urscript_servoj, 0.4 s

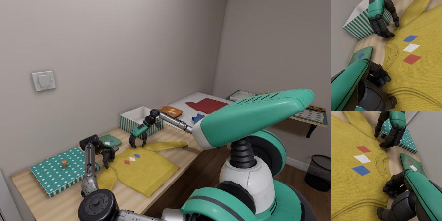R joints 84 23 -42 62 74 -79 -38, 702 -118 16, 1 1 -100, 47 88 1, 34, tips 15 23 124, 21 71 125, 4 71 125, -12 72 122, -28 74 109. L joints 103 30 -79 62 102 -62 -35, 702 93 18, 1 -1 -100, -47 88 -1, 34, tips 15 -22 124, 21 -71 125, 4 -71 125, -12 -72 122, -28 -74 109. Torso joints 104. Base. Camera 52 498 648, 55 -73 -41, -79 -61 5
servoj([1.4682, 0.4028, -0.7255, 1.0826, 1.2846, -1.3782, -0.6675]) # right
rq_move(165) # right
set_thumb([0.015, 0.023, 0.124]) # right
set_index([0.021, 0.071, 0.125]) # right
set_middle([0.004, 0.071, 0.125]) # right
set_ring([-0.012, 0.072, 0.122]) # right
set_little([-0.028, 0.074, 0.109]) # right
servoj([1.7894, 0.5164, -1.3831, 1.0814, 1.7750, -1.0782, -0.6133]) # left
rq_move(166) # left
set_thumb([0.015, -0.022, 0.124]) # left
set_index([0.021, -0.071, 0.125]) # left
set_middle([0.004, -0.071, 0.125]) # left
set_ring([-0.012, -0.072, 0.122]) # left
set_little([-0.028, -0.074, 0.109]) # left
set_torso([0.104])
set_base([0.000, 0.000, 0.0000])

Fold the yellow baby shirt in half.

servoj([1.4666, 0.3992, -0.7265, 1.0738, 1.2834, -1.3738, -0.6737]) # right
set_thumb([0.015, 0.022, 0.125]) # right
set_index([0.021, 0.072, 0.125]) # right
set_middle([0.004, 0.072, 0.125]) # right
servoj([1.7829, 0.5130, -1.3827, 1.0752, 1.7733, -1.0736, -0.6192]) # left
rq_move(165) # left
set_thumb([0.015, -0.022, 0.125]) # left
set_base([0.000, 0.000, -0.0001])
